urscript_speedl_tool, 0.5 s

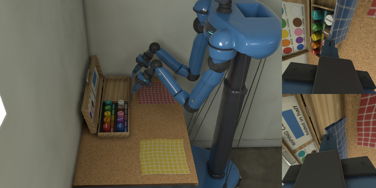R -35 1153 1796, -59 81 -1, 81 59 1, 2. L -32 1152 1577, -59 81 -1, 81 59 1, 2. Base. Camera 2154, 0 60 80, 100 -1 0

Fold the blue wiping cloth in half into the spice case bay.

speedl(in_tool([0.144, -0.075, 0.056, 0.09, -0.03, -0.03]), a=5) # right
rq_move(255) # right
speedl(in_tool([0.145, -0.070, 0.053, 0.09, -0.02, -0.03]), a=5) # left
rq_move(255) # left
set_base([0.000, 0.000, 0.000])
